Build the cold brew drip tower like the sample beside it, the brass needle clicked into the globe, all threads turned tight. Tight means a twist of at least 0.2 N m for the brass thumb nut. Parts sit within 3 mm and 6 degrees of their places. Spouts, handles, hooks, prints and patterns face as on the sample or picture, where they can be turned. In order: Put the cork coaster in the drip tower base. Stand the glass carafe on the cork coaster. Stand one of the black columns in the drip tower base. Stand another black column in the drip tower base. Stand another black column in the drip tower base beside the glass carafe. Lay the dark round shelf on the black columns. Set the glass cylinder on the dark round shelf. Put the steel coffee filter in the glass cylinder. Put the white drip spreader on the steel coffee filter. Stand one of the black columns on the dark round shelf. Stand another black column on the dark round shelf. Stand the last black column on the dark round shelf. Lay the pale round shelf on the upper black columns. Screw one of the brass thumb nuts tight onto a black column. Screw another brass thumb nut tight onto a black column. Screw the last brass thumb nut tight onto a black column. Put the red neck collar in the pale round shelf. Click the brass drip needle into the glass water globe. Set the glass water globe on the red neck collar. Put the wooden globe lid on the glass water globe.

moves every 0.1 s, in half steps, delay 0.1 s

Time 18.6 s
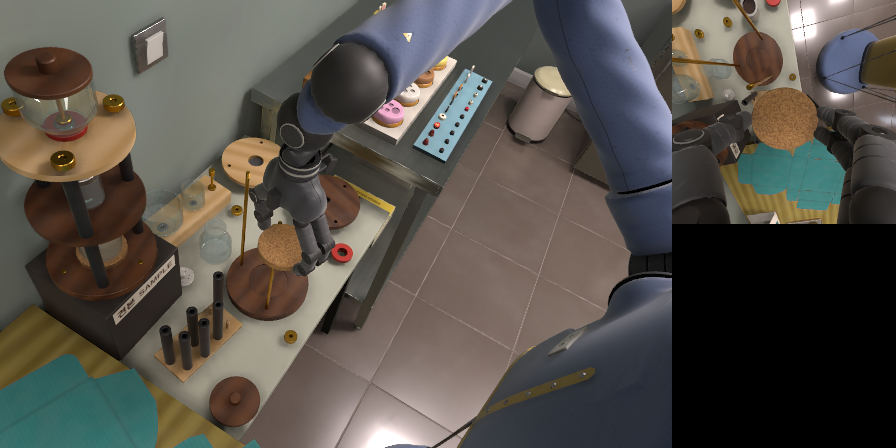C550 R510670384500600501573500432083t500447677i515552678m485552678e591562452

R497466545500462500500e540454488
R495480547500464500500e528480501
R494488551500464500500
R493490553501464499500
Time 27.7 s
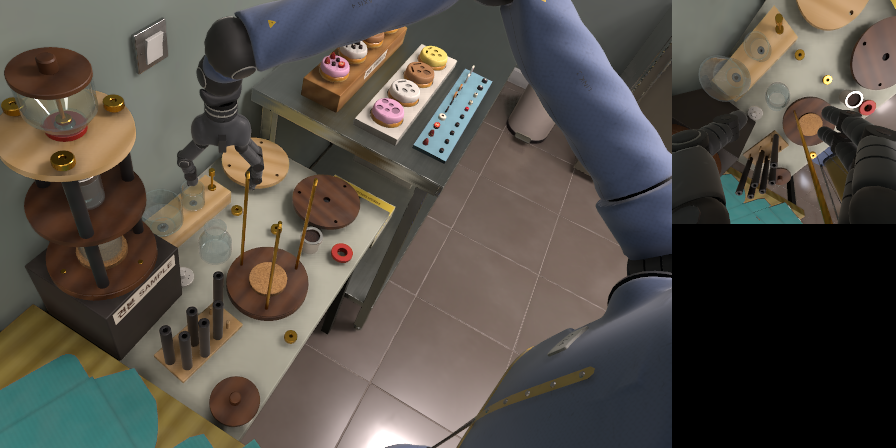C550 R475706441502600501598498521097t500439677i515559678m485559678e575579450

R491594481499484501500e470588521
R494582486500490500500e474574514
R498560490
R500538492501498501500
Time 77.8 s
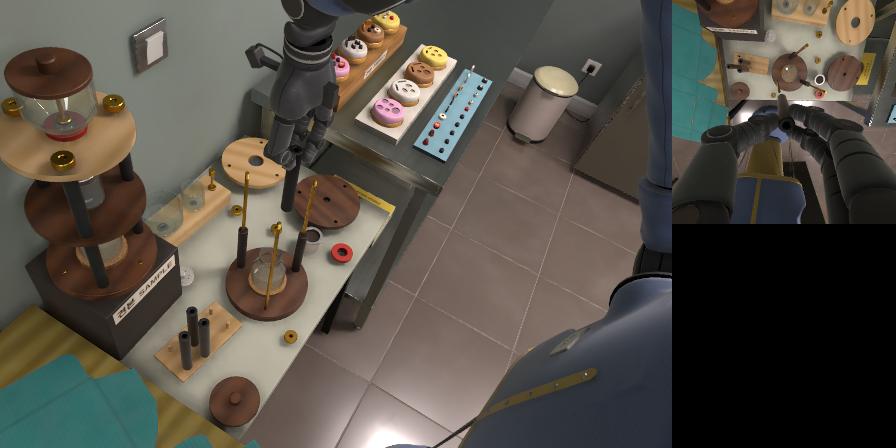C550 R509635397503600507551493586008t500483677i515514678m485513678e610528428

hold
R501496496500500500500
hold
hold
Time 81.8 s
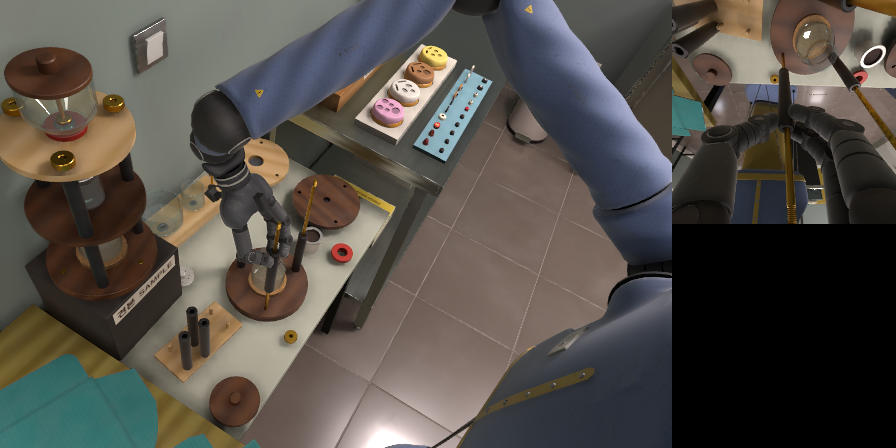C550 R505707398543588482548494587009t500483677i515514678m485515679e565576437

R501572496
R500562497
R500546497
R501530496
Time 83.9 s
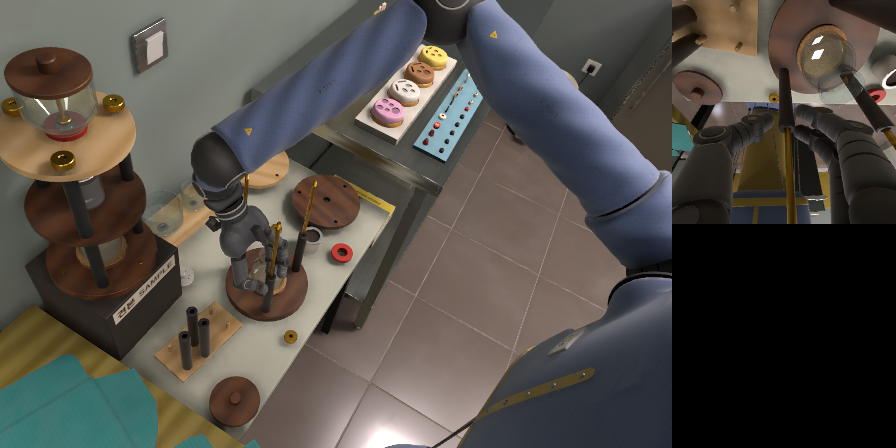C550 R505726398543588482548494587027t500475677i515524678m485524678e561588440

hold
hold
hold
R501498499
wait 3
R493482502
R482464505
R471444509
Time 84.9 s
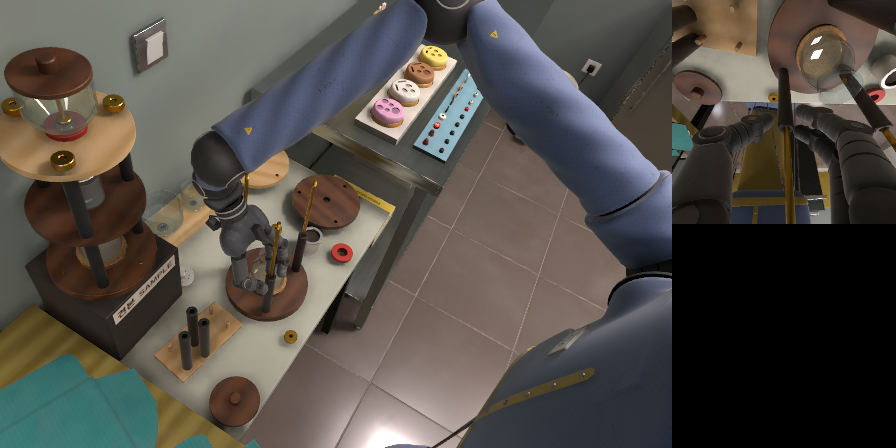C550 R505724398543588482548494587027t500475677i515524678m485524678e561588440

R464430510
R457420515
R456418516
R458420513
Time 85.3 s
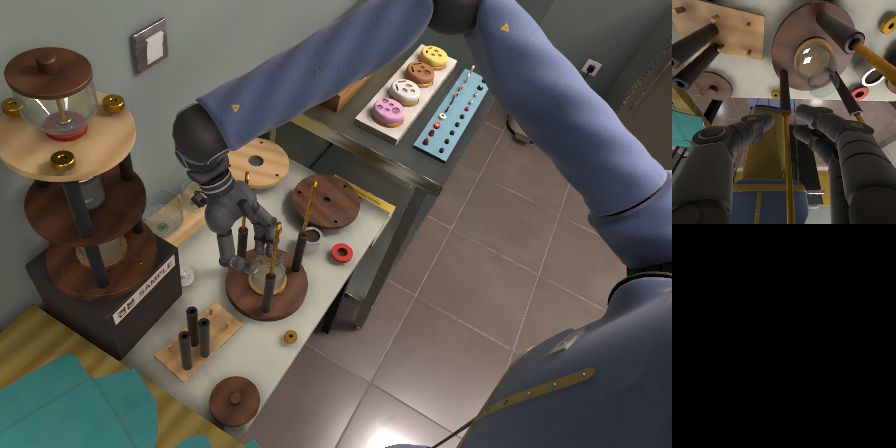C550 R497710402543588482549494587027t500475677i515524678m485524678e560579433

R462428512
R471446509
R481462507
R492480503
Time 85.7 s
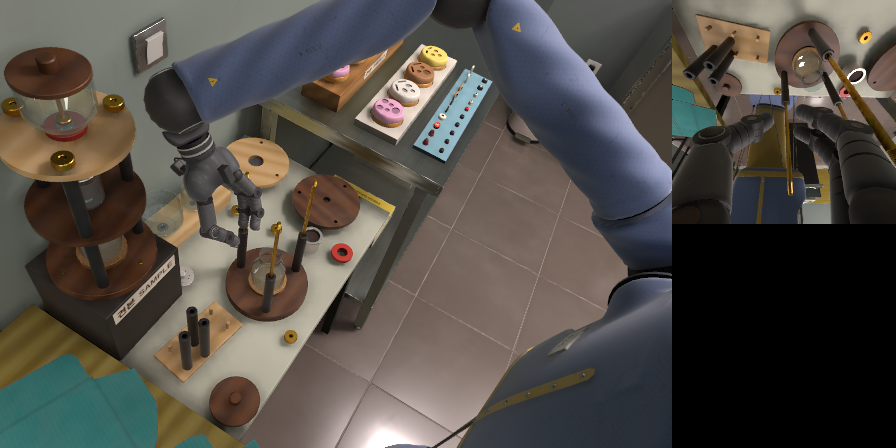C550 R488694405543588482549494587027t500475677i515524678m485524678e557570419

hold
hold
hold
hold
R501500496
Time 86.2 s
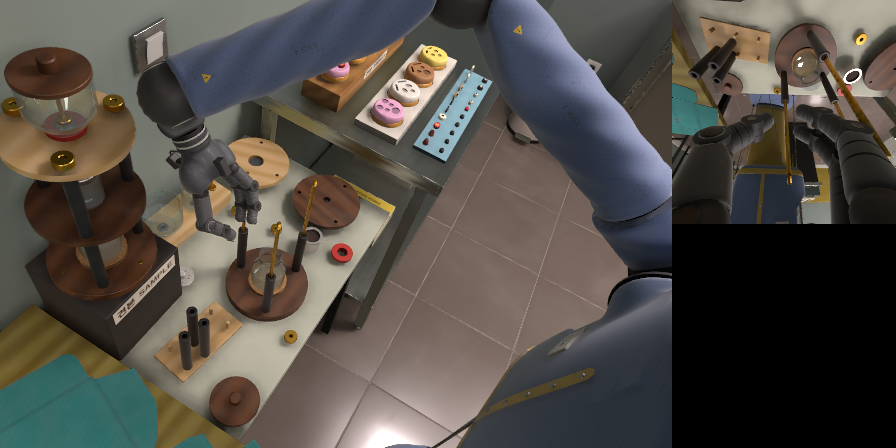C550 R487692406543588482548494587027t500475677i515524678m485524678e557569419

hold
hold
hold
R495486488502506504500t500492500i500508500m500507500
R492472476503514506500t500484500i500516500m500516500
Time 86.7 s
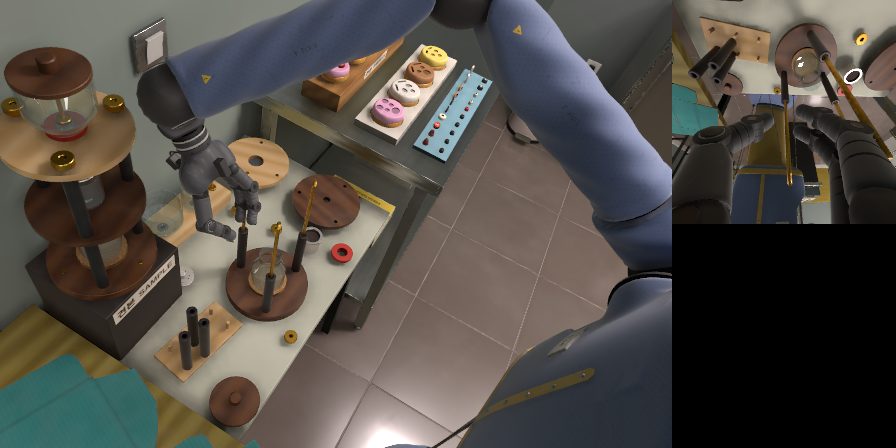C550 R487692405543589482549494587027t500475677i515524678m485525678e558569420

R490452469505520510500t500477500i500523500m500523500
R493438472508524512500t500474500i500526500m500526500
R513426501508524512500t500473499i500527499m500527499
R534424531505518510500t500474499i500527499m500527499
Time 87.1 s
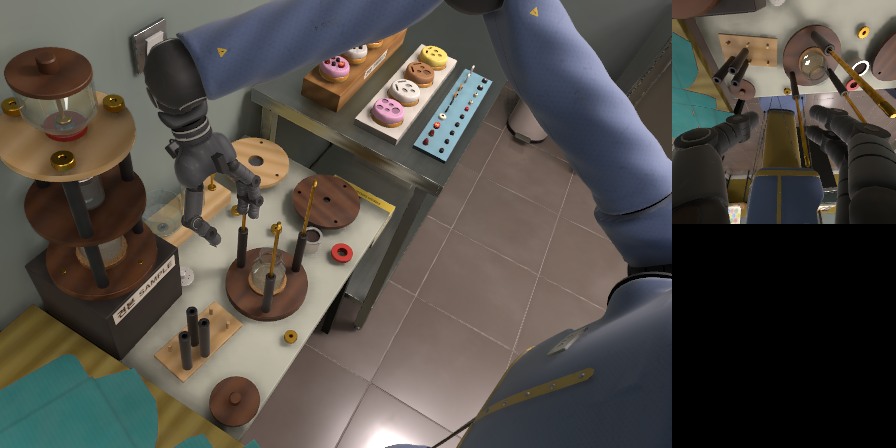C550 R485683400534592480561494579073t500451677i515547679m485547679e564566426

R553438558t500474499i500527499m500527499
R560460573499500499500t500473500i500521501m500522501
R561476582498496496500t500482500m500512501
R561488585498496496500t500493500i500510499m500510499
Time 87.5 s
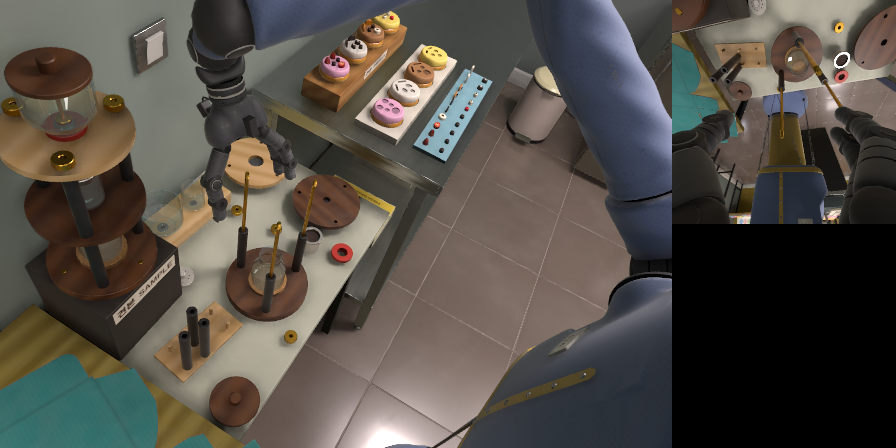C550 R495670412528594480567496574142t500417677i515581678m485581679e580557437

R562502583500498497500t500498500i500506499
R562514583501502499500m500504499
R559528581503506503500
R556542578506510505500e556520561
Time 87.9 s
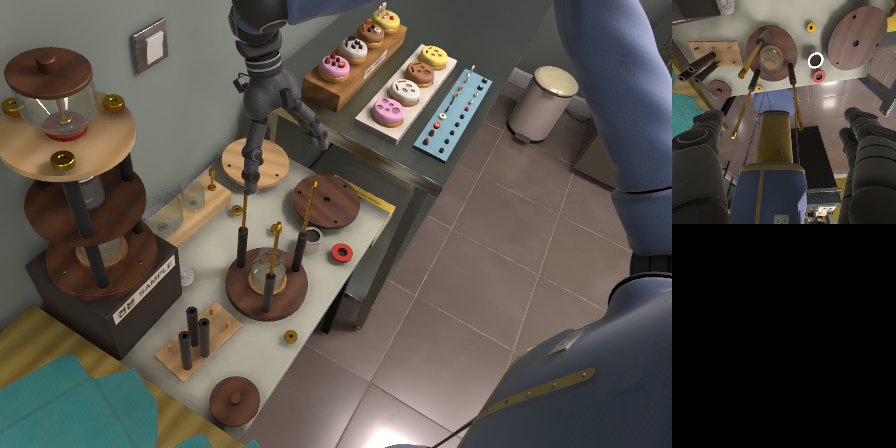C550 R510672434529593479567496574152t500408677i515591678m485590678e596555450

R553554572507514507500
R546564566507518507500
R541574559509520508500
R538580556510522509500
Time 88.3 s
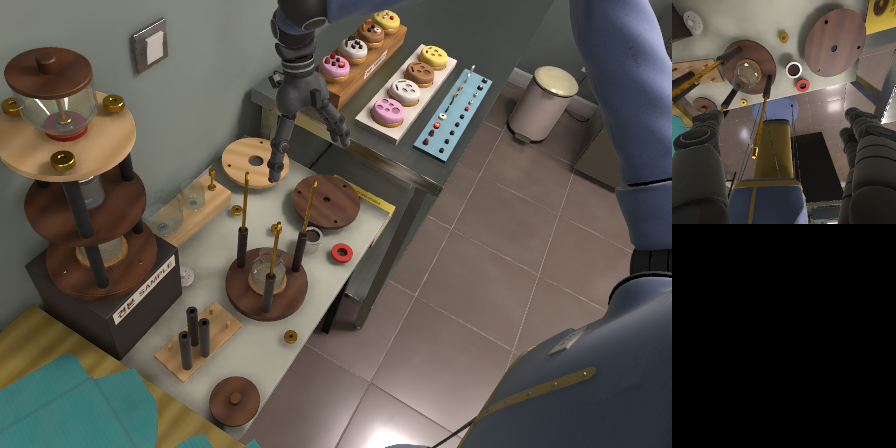C550 R521685450522596480575496566152t500408677i515591678m485591678e610564465

R535582551512524511500e559580578
R535584548513524509500e556584572
R535586548513524509500e548576557
R531586547513524509500e554584557
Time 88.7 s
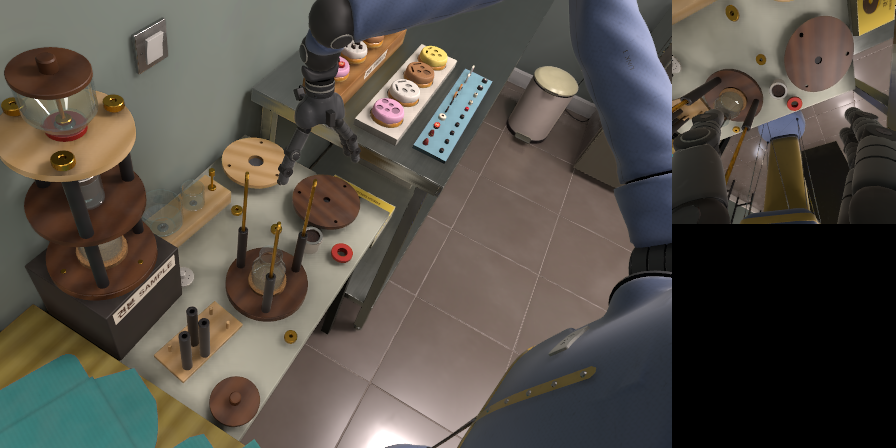C550 R528702461513598485585497553152t500408677i515591678m485591678e620576477

R531586547513524509500e551586551
R535586548515526508500
R534586546515524508500e542578538
R531586544513522506500e540584536
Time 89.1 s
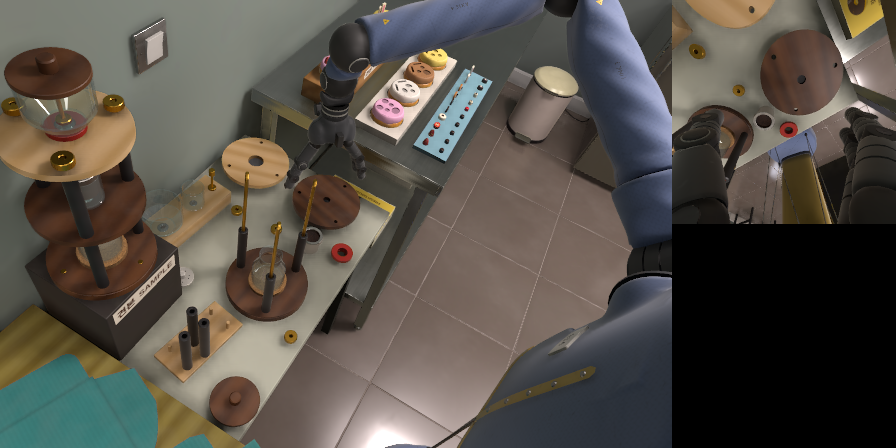C550 R535723473505600492594498535152t500408677i515591678m485591678e631592487

R526586537512518505500e523576526
R517580523509514502500e509558517
R509560511506508503500e498542509
R503538503
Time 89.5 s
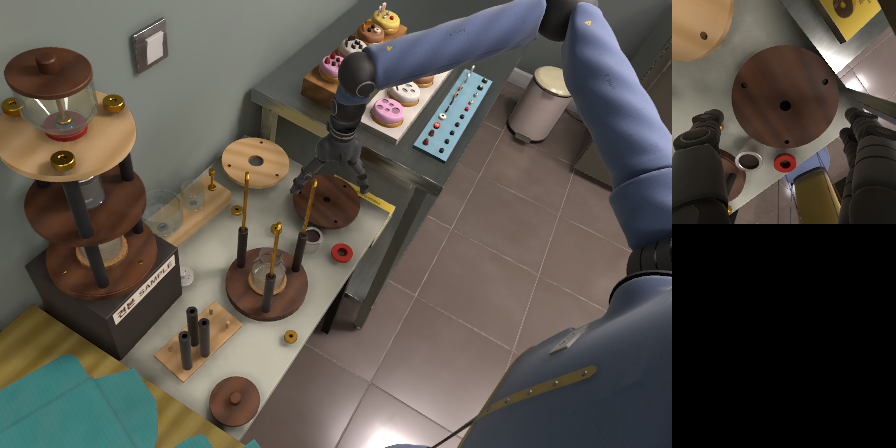C550 R541742482501600500598499521152t500408677i515591678m485591678e636608493

R501516499
hold
R500498497
hold
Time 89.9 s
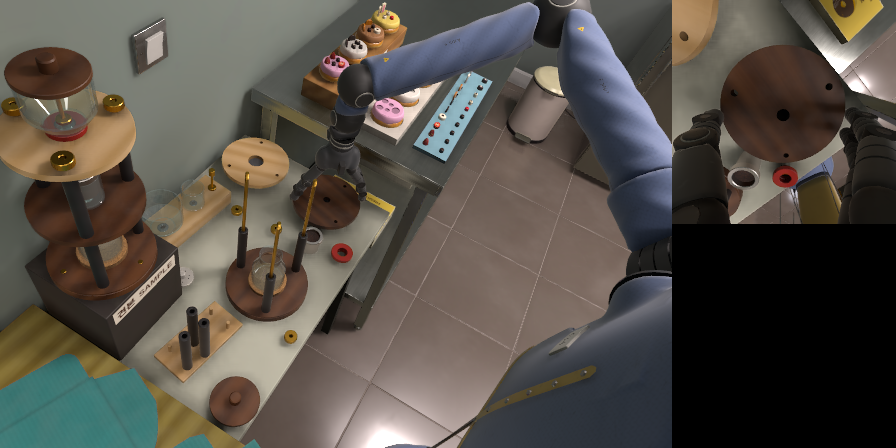C550 R541748483501600501598499520152t500408677i515591678m485591678e636611494

hold
hold
R500494497
R499494499
hold
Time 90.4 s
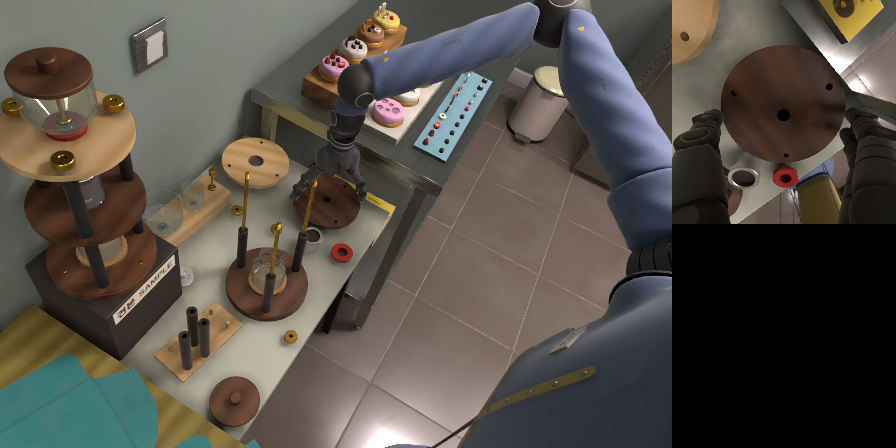C550 R541748483500600501598499520152t500408677i515591678m485591678e636611494

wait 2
Rt500499499i500502500m500502500
Rt500492495i500509496m500509496
Rt500482487i500518489m500518489
Rt500476483i500523485m500523485
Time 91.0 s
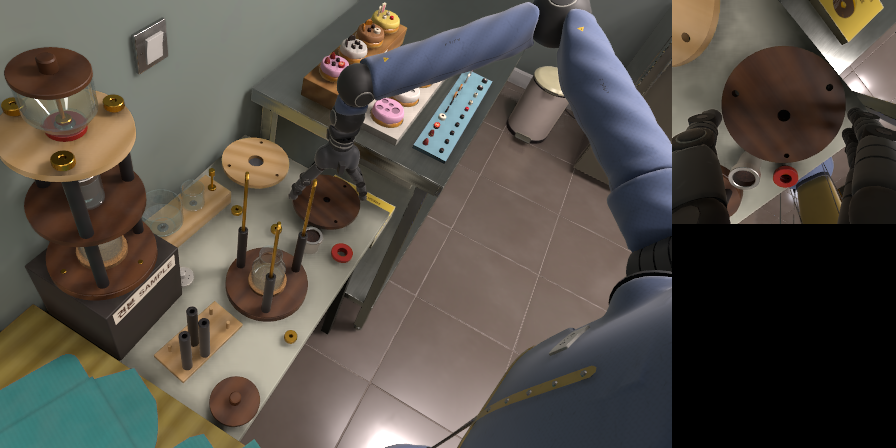C550 R541748483500600501598499520152t500403674i515596676m485596676e636611494

Rt500481485i500519486m500519486
Rt500490491
Ri500505496m500505496
hold
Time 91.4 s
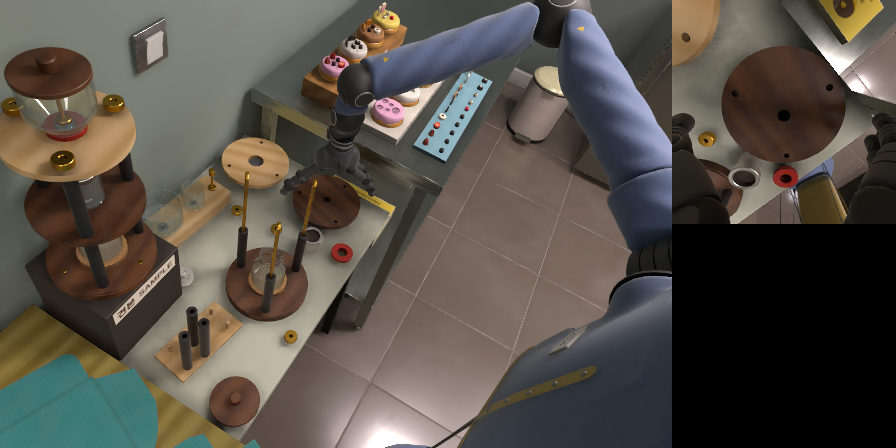C550 R541748483500600501598499520152t500381657i515618660m485618660e636611494

hold
R500502497t500505505i500494503m500494503
R500510497m500494503
R500516497t500505505i500494503m500494503
R500520497t500503502i500498501m500498501
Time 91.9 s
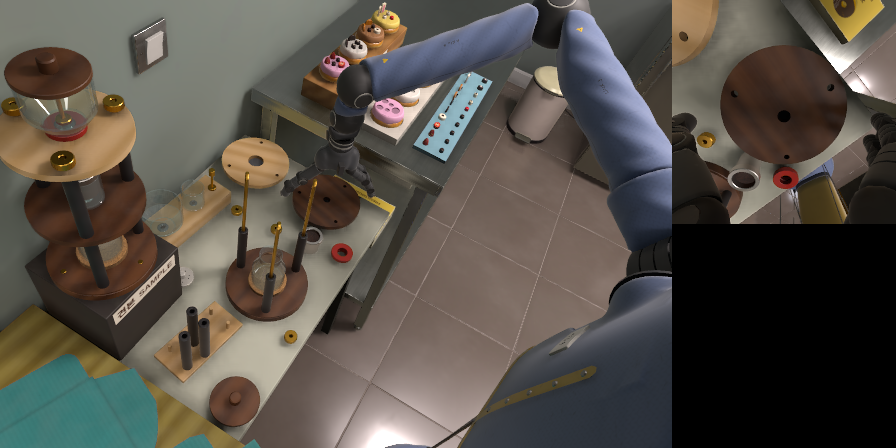C550 R541750483501600501598499520152t500385661i515613663m485613663e635613494

R500520497t500508505i500494503m500494503
R500518497t500502501i500499501m500499501
R500516497
R501510499
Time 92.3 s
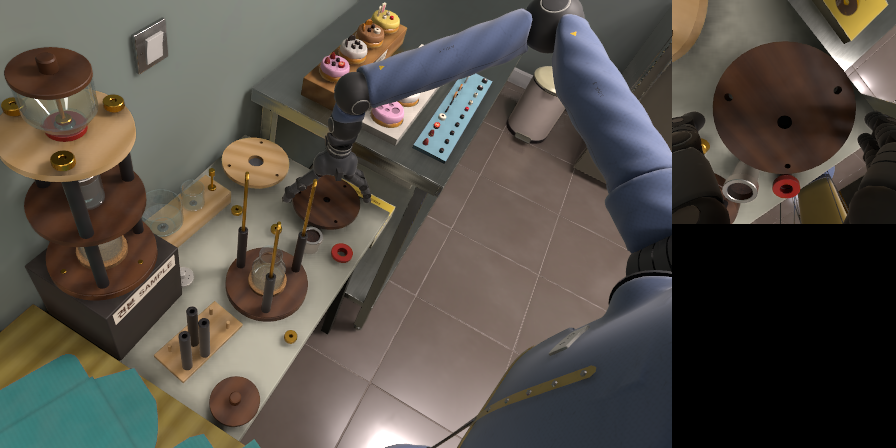C550 R541754483501600501598499520152t500391664i515609665m485609665e634615494

R501502499
R500498497t500499500
hold
hold
Rt500504504i500495504m500495504
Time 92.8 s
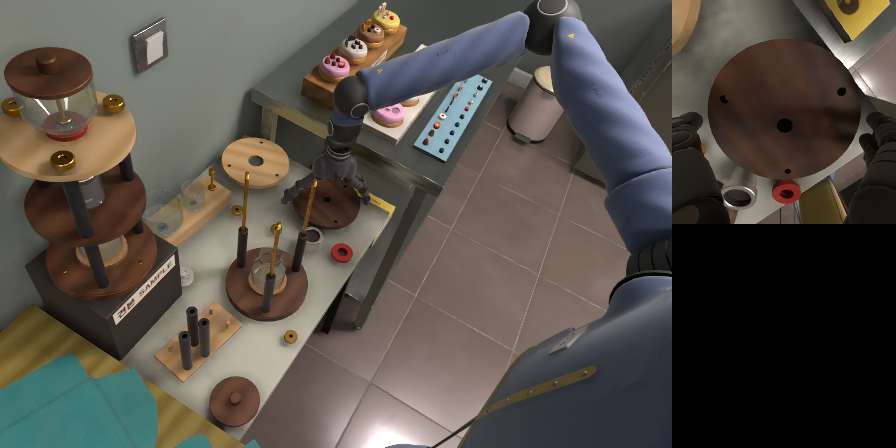C550 R541756483501600501598499520152t500388663i515611664m485611664e634616494

Rt500506505i500494505m500494505
Rt500507505i500494504m500494504
Rt500509505i500494504m500494504
Rt500507505i500494504m500494504
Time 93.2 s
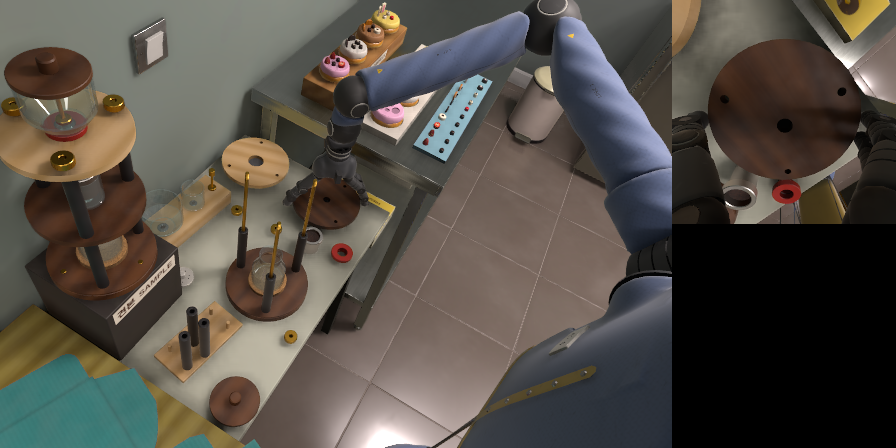C550 R541756483500600501598499520152t500396669i515604669m485604669e634616494

Rt500499500
Rt500503501i500498501m500498501
Rt500511505i500493503m500493503
Rt500519509i500488505m500488505
Rt500520509i500486506m500486506
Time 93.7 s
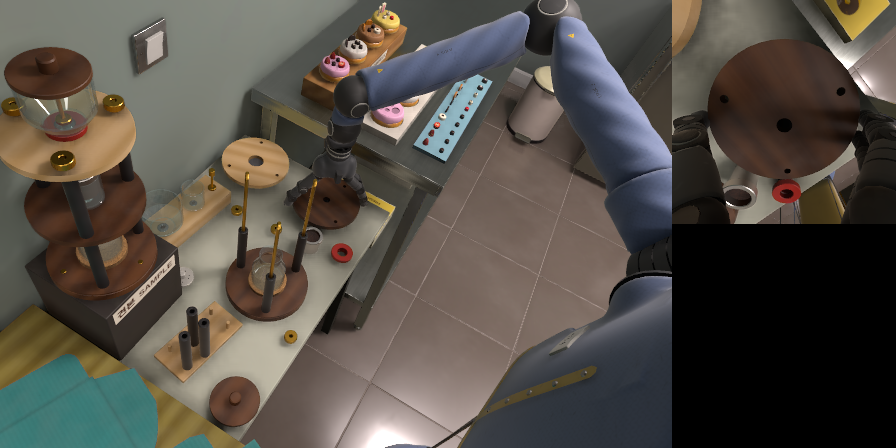C550 R541756483501600501598499520152t500397670i515602671m485603671e634616494

Rt500520508i500485506m500485506
Rt500520508i500485507m500485507
hold
hold
R501482499
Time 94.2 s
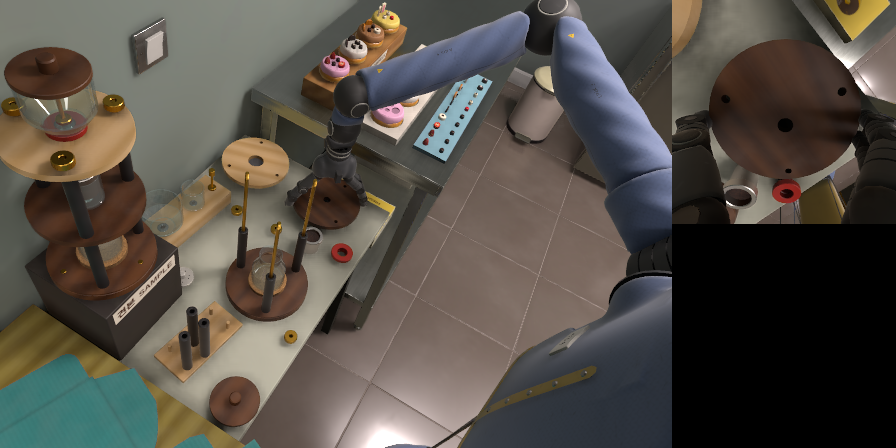C550 R541756483500600501598499520152t500399671i515603671m485603671e634616494

R500462497
R495438490e503466494
R488418484
R480406477
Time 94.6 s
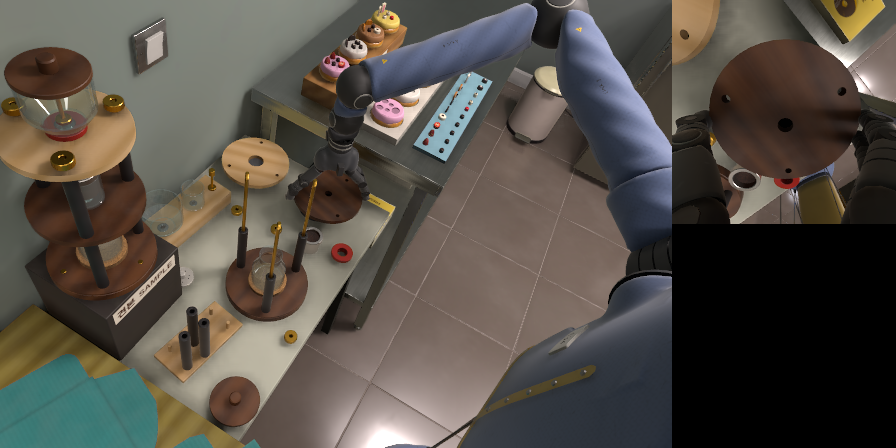C550 R539744481500600501598500520152t500399671i515603671m485603671e636609493

R477404471
R476402470e485450484
R474402472e485446481
R474402472
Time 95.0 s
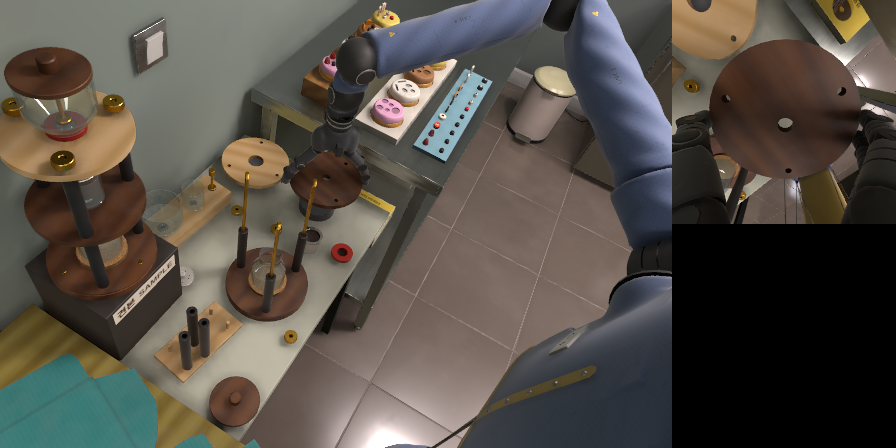C550 R535725476500600501598500520152t500399671i515603671m485603671e635600491

R476404470
R476402470
R474402469
R473404467499502499500e477432466
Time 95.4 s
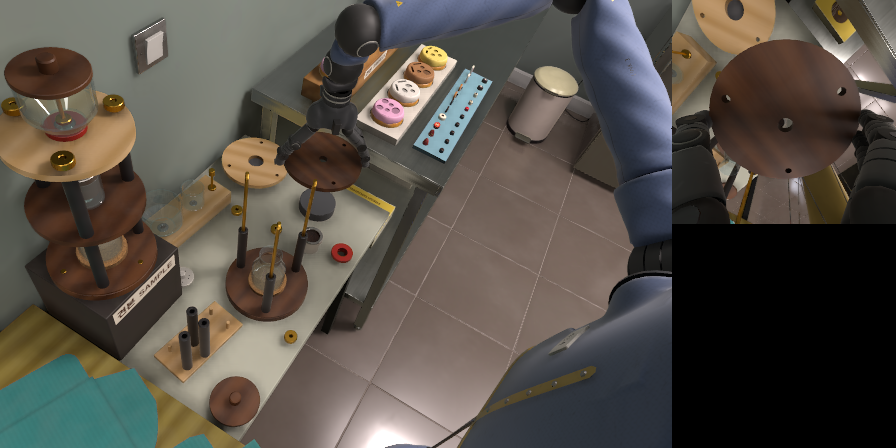C550 R529704470500600501598500520152t500399671i515603671m485603671e633589487

R473404467500504497500e475418456
R473402467501504499500e480432460
R473406465500506500500e481432456
R469414456500510500500e475430450
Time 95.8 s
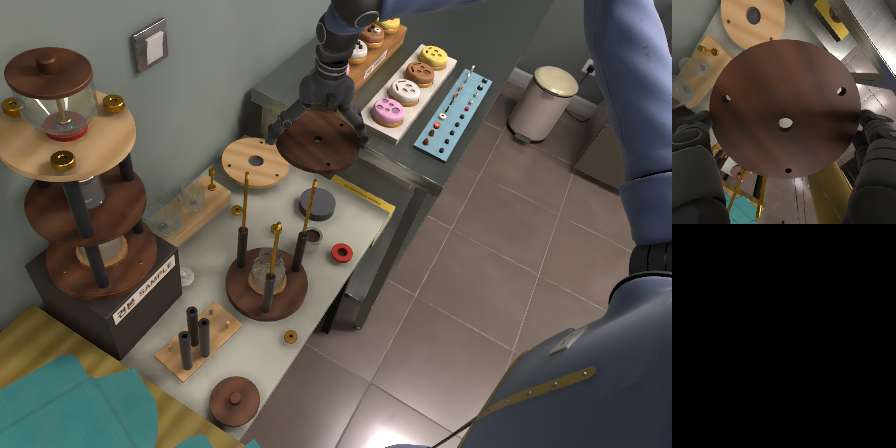C550 R522681462501600501599499516152t500399671i515603671m485603671e628568475

R466422445500514500500e469448456
R464442427500516500500e464472468
R466462413500516500500e460480469
R470474405500516500500e459464455
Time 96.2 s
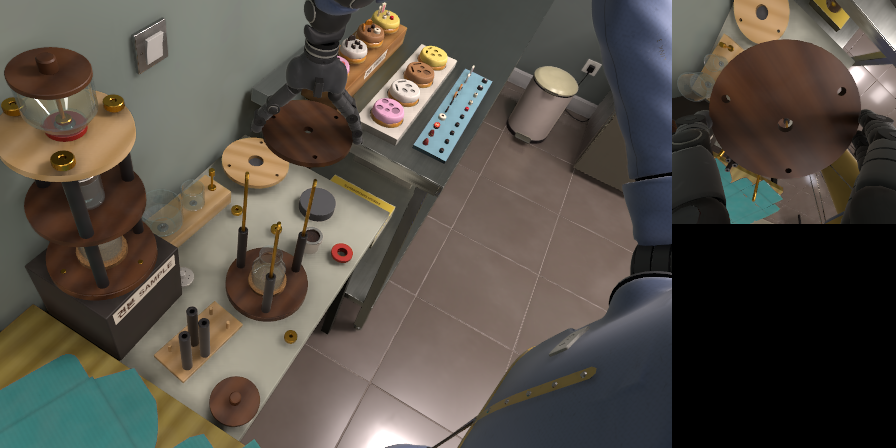C550 R516669449501600501600499506152t500399671i515603671m485603671e622560468

R471478401500514500500e459466455
R472484399499512501500e457484467
R472492405499512501500
R479510419499510501500
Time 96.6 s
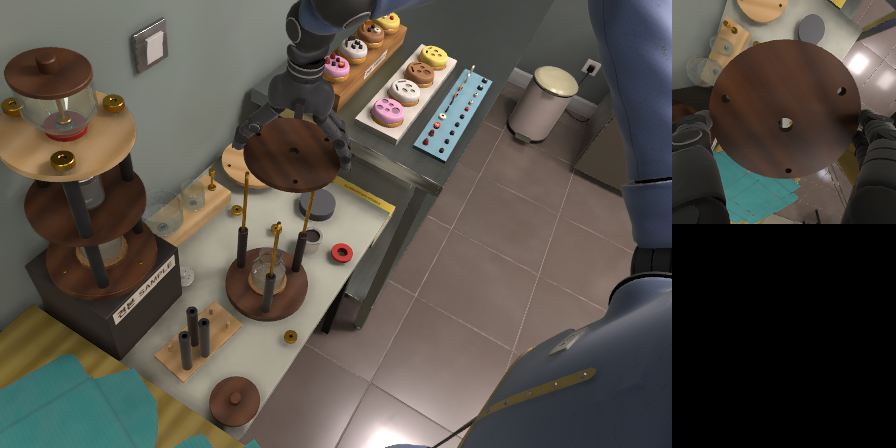C550 R509665428500600501600500495152t500399671i515603671m485603671e613553459

R484530437499508501500
R491534465
R498530487499502499500
R500516494
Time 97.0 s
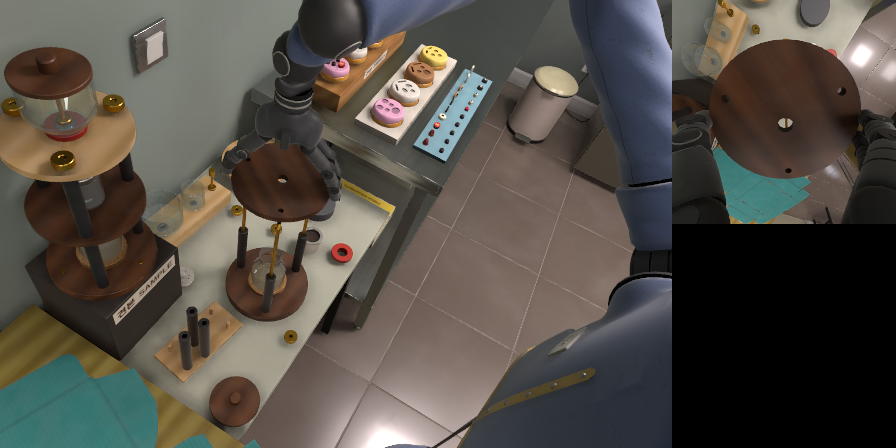C550 R506672417500600501599500489152t500399671i515603671m485603671e604557457

hold
R501496496
hold
hold
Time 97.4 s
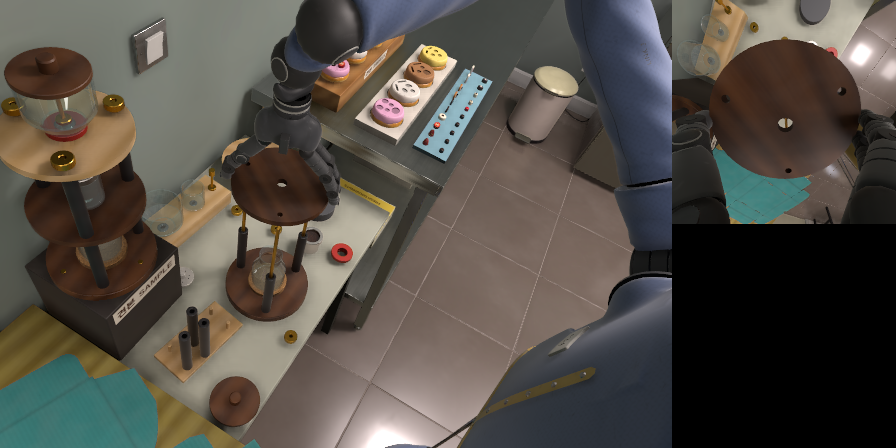C550 R506673417500600501599500489152t500399671i515603671m485603671e604558457

R500504497
R501512499500498500500
R503512497
R501510496
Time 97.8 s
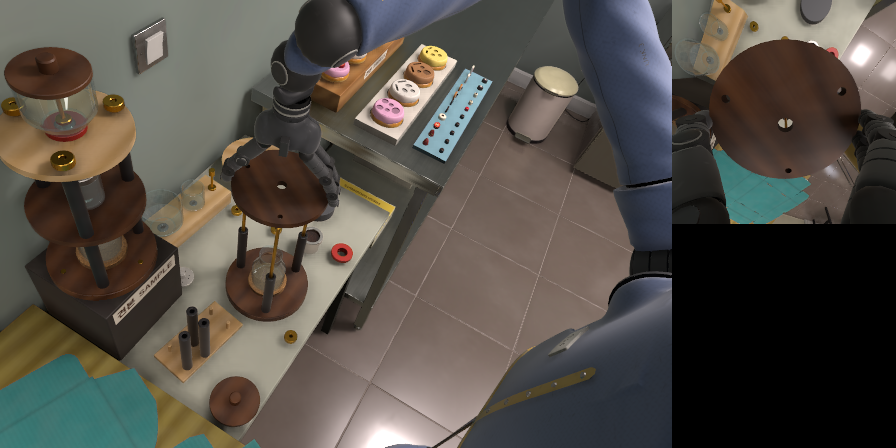C550 R506676417501600500600500490152t500399671i515603671m485603671e603559458

R500510497
R500510497e497506503
R500512497t500518508i500484507m500483507e497506503
R500510497
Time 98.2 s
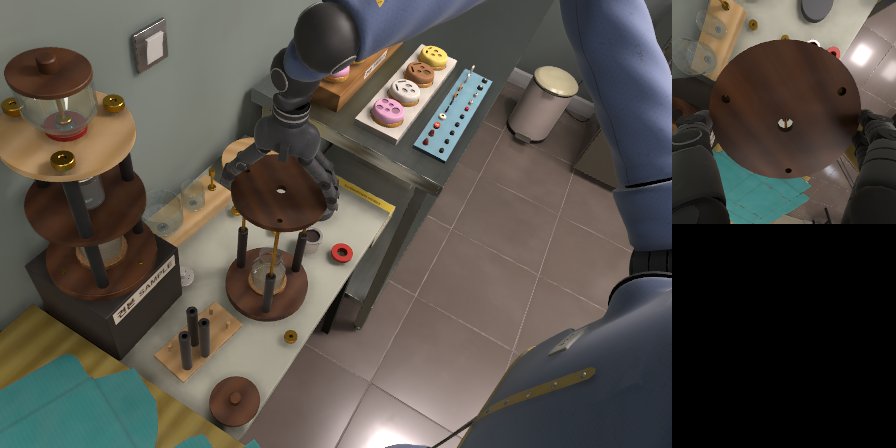C550 R506679417500600500600500490152t500399671i515603671m485603671e602560458

R500506497
hold
hold
hold
R501512496
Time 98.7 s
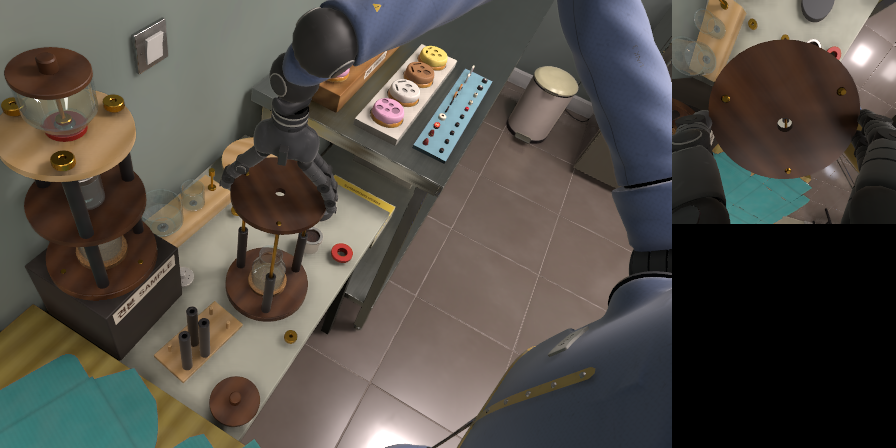C550 R506680417500600501600500490152t500398671i515602671m485602671e602561459

R501532496
R500546497
R499550499
R500552497
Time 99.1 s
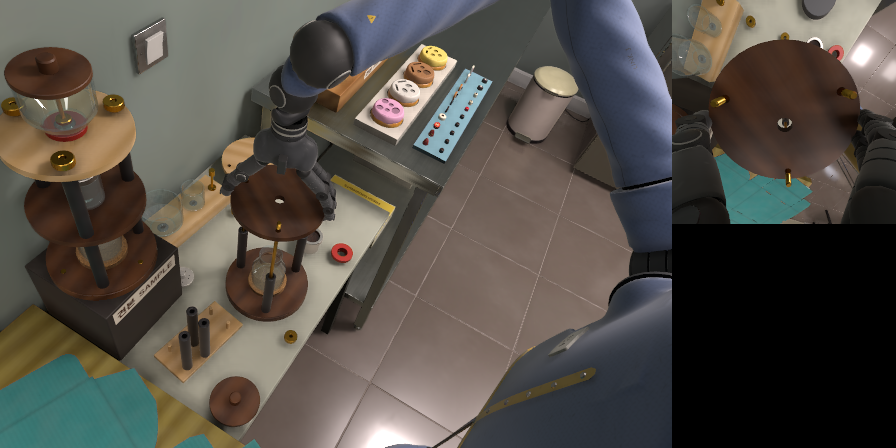C550 R506688417501600500599499490152t500398671i515602671m485602671e599567461

R500550497e485530511
R500552497e485530511
R500552497e484534512
R500552497e484536512
